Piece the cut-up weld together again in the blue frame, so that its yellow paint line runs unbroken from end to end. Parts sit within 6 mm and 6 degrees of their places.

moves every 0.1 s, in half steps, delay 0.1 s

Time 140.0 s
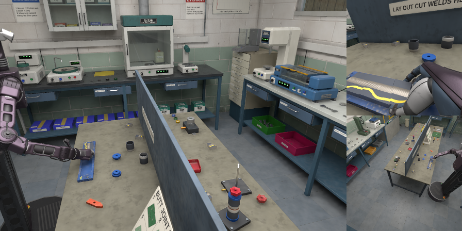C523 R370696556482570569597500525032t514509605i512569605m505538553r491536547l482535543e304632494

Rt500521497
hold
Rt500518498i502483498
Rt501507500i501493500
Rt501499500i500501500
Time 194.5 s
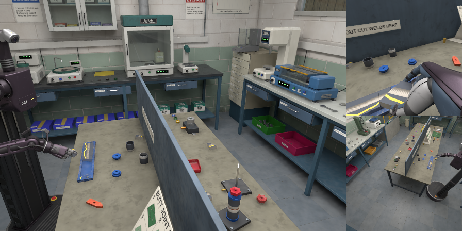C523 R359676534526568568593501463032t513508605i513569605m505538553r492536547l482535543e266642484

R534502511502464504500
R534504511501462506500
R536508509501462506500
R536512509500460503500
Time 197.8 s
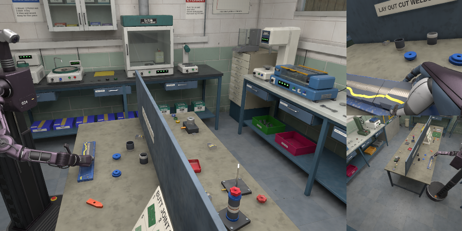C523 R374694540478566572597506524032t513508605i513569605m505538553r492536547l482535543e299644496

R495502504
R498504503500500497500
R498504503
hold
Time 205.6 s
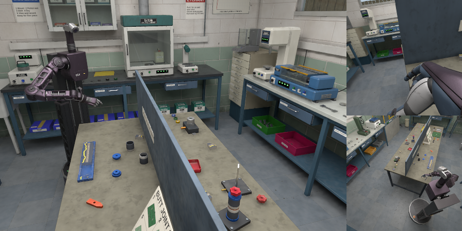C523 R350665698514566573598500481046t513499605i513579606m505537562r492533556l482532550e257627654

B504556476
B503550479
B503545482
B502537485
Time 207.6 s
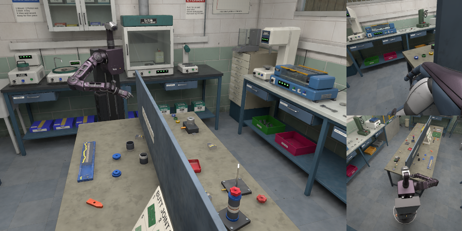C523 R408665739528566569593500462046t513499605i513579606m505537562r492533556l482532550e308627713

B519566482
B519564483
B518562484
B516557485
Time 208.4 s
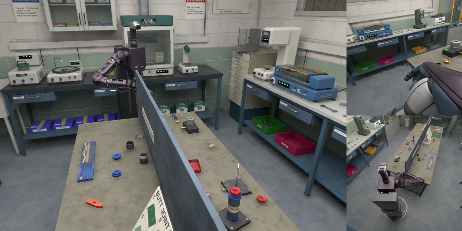C523 R447665755534566567589500454046t513499605i513579606m505537562r492533556l482532550e345627738

B506521495
B503512497
B502505499
B503505498
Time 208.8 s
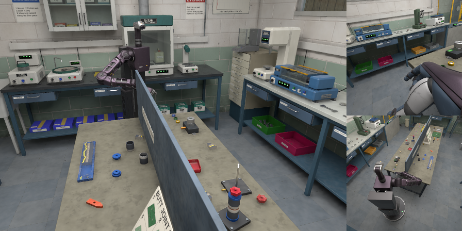C523 R452665756535566566588500453046t513499605i513579606m505537562r492533556l482532550e350627741

B507510496
B512518494
B517525493
B521531491
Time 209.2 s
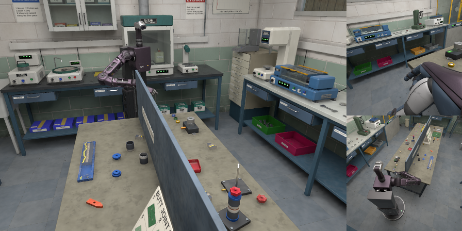C523 R458665756536566566588500452046t513499605i513579606m505537562r492533556l482532550e357627742

B525537488
B528542486
B530546485
B533550484
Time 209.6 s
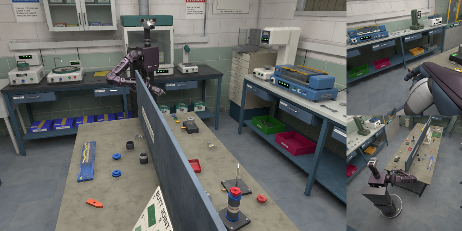C523 R476665755539566564586500449046t513499605i513579606m505537562r492533556l482532550e374627745

B536553483
B538555483
B539558482
B540559481
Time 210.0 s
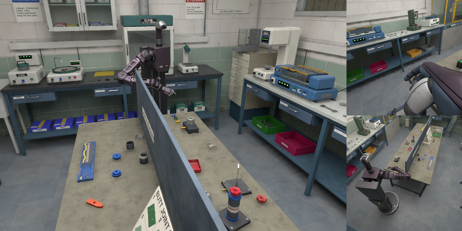C523 R501665752542566562583500444046t513499605i513579606m505537562r492533556l482532550e398627748

B540559481
B540558481
B539557481
B539557482
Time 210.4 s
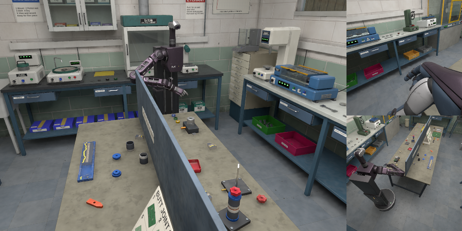C523 R527665748545566560580500439046t513499605i513579606m505537562r492533556l482532550e423627749

B537554483
B534551484
B532547485
B528542486
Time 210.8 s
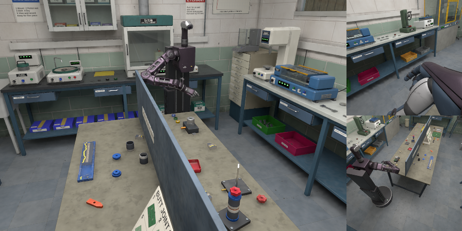C523 R550665743548566557577500436046t513499605i513579606m505537562r492533556l482532550e446627749

B525537488
B521531490
B517526492
B513520494
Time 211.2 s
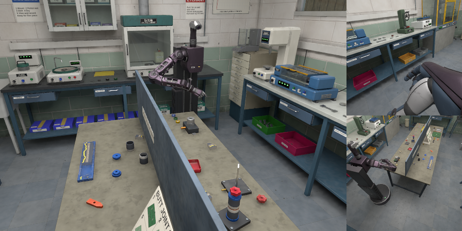C523 R563665739550566556574500433046t513499605i513579606m505537562r492533556l482532550e460627749

B509513496
B504506498
B504504498
B510507495
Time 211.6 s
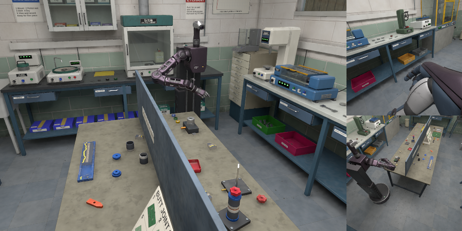C523 R567665738550566555574500433046t513499605i513579606m505537562r492533556l482532550e464627749

B520515490
B530522486
B538528482
B544533479
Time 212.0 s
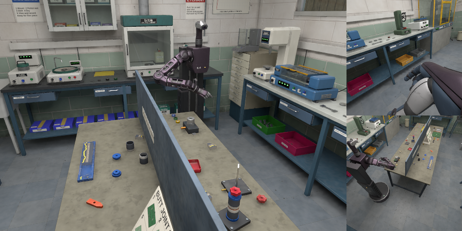C523 R576665729553566553571500430046t513499605i513579606m505537562r492533556l482532550e474628744

B549536477
B553538476
B554539475
R502502497500500500500 B552538475
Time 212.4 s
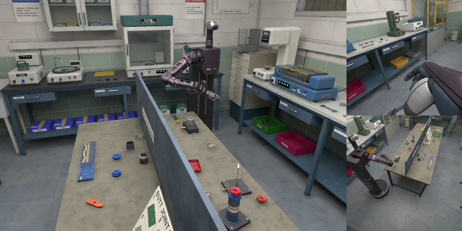C523 R591665712556566549566500425046t513499605i513579606m505537562r492533556l482532550e491627734

R502500501 B550537476
B547534478
B540529481
B532523484
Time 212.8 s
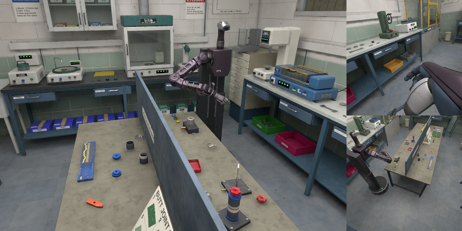C523 R605665696559566545561500421046t513499605i513579606m505537562r492533556l482532550e505627725

B523517489
B514510494
hold
B503501499
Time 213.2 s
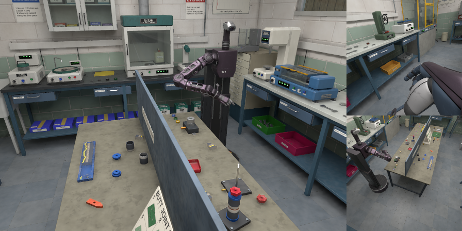C523 R609665690560566544559500419046t513499605i513579606m505537562r492533556l482532550e510627721

B507501499
B514502499
B519502499
B524503498
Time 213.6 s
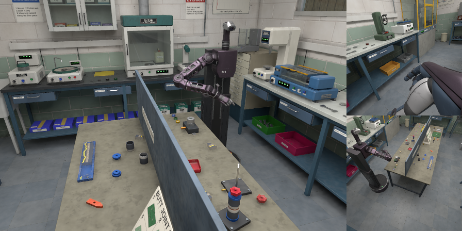C523 R610665686561566544559500419046t513499605i513579606m505537562r492533556l482532550e512627717

B529503497
B534504496
B539504496
B542505496
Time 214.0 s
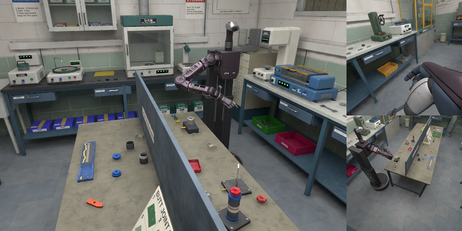C523 R613665672561566543558500418046t513499605i513579606m505537562r492533556l482532550e515627704

B546505496
B550506495
B554506495
B558507495
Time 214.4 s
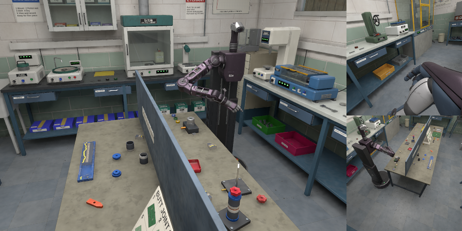C523 R617665652562566542557500418046t513499605i513579606m505537562r492533556l482532550e520627685

B561507494
B563507494
B566507494
B568508493
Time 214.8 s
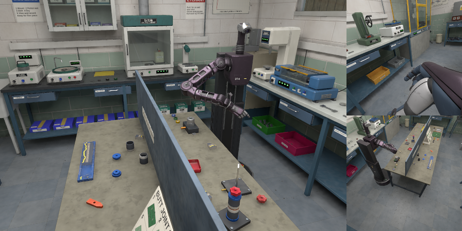C523 R623665625562566541555500417046t513499605i513579606m505537562r492533556l482532550e526627660

B570508493
B570508493
B572508493
B572508493
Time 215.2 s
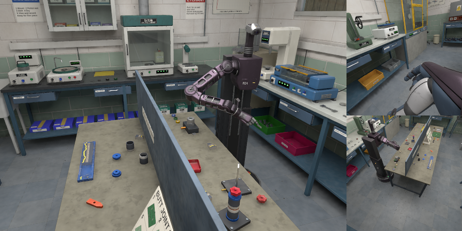C523 R628665595563566540553500416046t513499605i513579606m505537562r492533556l482532550e532627633

B573508493
B573508493
B571508494
B569508494
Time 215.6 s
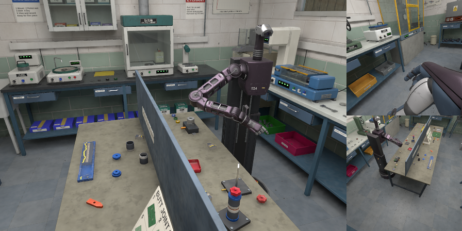C523 R633665564564566539552500414046t513499605i513579606m505537562r492533556l482532550e538627604

B569508493
B567507493
B565507494
B564507494
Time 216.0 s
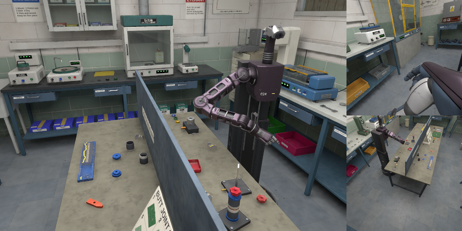C523 R637665536565566537550500413046t513499605i513579606m505537562r492533556l482532550e542627577

B560507494
B557507495
B554506495
B550505495
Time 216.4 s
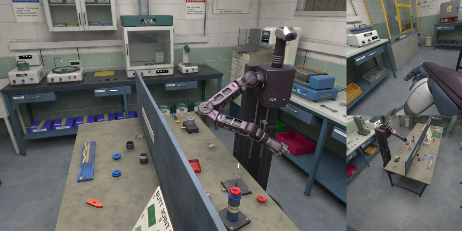C523 R640665511565566536549500413046t513499605i513579606m505537562r492533556l482532550e546627554

B546505495
B542505496
B538505497
B534504497
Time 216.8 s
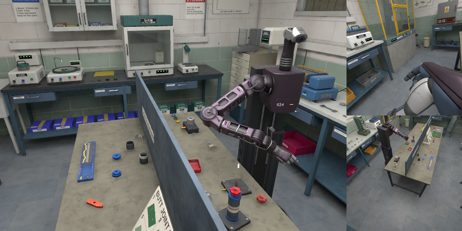C523 R642665493566566536548500412046t513499605i513579606m505537562r492533556l482532550e548627537

B528503497
B524502497
B518502498
B513502499
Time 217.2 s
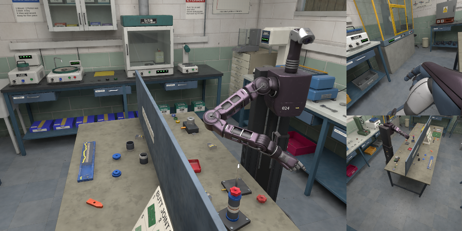C523 R642665482566566535547500412046t513499605i513579606m505537562r492533556l482532550e550627528

B508501500
hold
hold
hold
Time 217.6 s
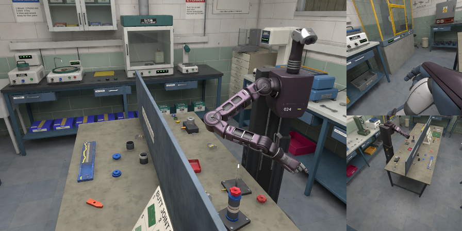C523 R643665481566566535547500412046t513499605i513579606m505537562r492533556l482532550e550627526

hold
hold
R498500499
R481500498499500502500
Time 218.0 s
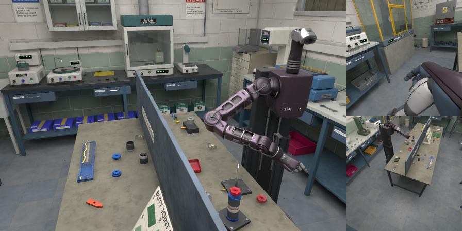C523 R643665481566566535547500412046t513499605i513579606m505537562r492533556l482532550e550627526

R458500499498500503500
R432500496497502508500
R412500494496502509500
R397502490496502509500
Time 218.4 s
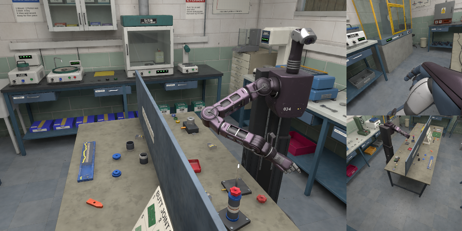C523 R630665480564570533546500411046t513499605i513579606m505537562r492533556l482532550e544620531

R387504490496500509500
R386506491494500511500
R386508491494500511500
R384508490494502511500
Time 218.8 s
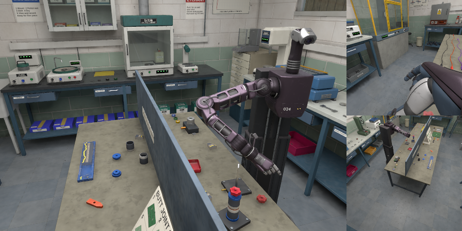C523 R606666478559575530546500411046t513499605i513579606m505537562r492533556l482532550e539609538

R384510490494502511500
R387512490496500512500
R387516490496500512500
R387518490494500511500
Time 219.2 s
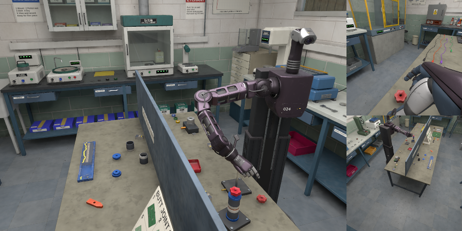C523 R582669475554580527545500411046t513499605i513579606m505537562r492533556l482532550e538604541

R387522490494502511500
R389526491496502512500
R392530491496502512500
R394538490496500512500
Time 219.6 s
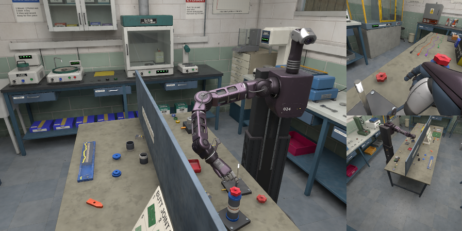C523 R559674473548585523543500410046t513499605i513579606m505537562r492533556l482532550e539608540

R399548491497500510500e523560460
R413558492496500509500
R435562493497500508500
R465556496
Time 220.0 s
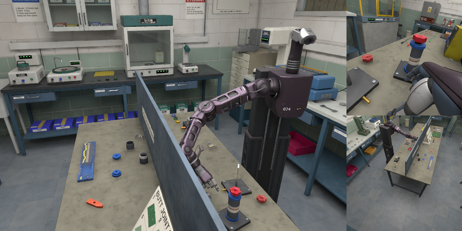C523 R540685471544588520543499410046t513499605i513579606m505537562r492533556l482532550e545620531

R488544499
R500526500500500503500
hold
hold
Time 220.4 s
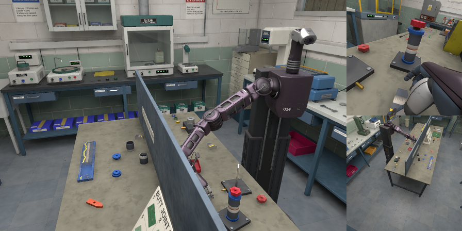C523 R538691471543588520543500410046t513499605i513579606m505537562r492533556l482532550e549625525

hold
hold
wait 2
R503496502
hold
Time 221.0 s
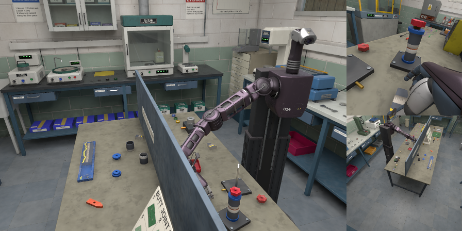C523 R538691471542588520543500410046t513499605i513579606m505537562r492533556l482532550e549625525

hold
R504498501
hold
R502500501499498504500
R499504502496494509500
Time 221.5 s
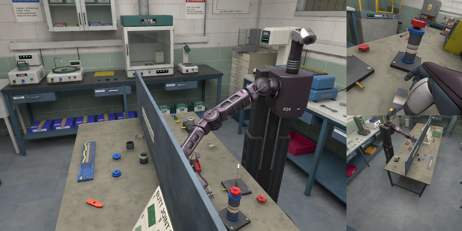C523 R538691471542589520544500410046t513499605i513579606m505537562r492533556l482532550e549625525

R497508500493490512500
R497510500493490512500
R498514499496492509500
R502518501498496506500
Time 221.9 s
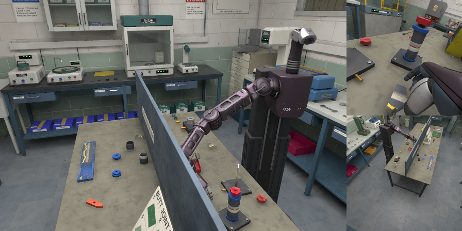C523 R537694471533592519549500413046t513499605i513579606m505537562r492533556l482532550e549625525

R504518501t500502500i500499500
R503516502t500508501i500492501m500500499r500501499l500501499
R503510502t500502500i500498500m500499500r500501500l500501500
Rt500509500i500491500m500500499r500500499l500501499
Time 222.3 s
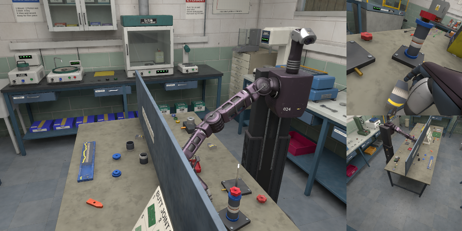C523 R537697471533593519549500413039t513504605i513574606m505537562r492534555l482533549e551627522

R503500502t499500500i500501500m500500501r500500501l500500501
Rt500508500i501493500m500500498r500500498l500500499
Rt500501499i500503499m500500501r500500501l500499501
Ri500504499
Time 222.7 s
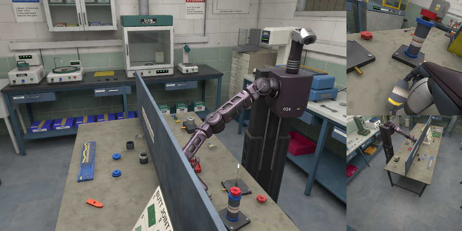C523 R537697471532593519550500413034t513507605i513572606m505537561r492534554l482533549e552627522

Ri500499500r500500501
Rt501511499i501486499m500500498r500500498l501501498
Rt501519498i501478498l501500498
Rt501520498i501480497m500500497
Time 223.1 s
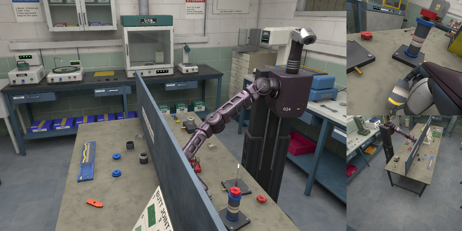C523 R537698471532593519550500413032t513508604i513570605m505537561r492534554l482533549e552627522

Rt501522497i501480497m500500497r500500498l500500498
Ri502479497r500500498
Rm500500497r500500498l501500498
Rr500500498l501501498
hold
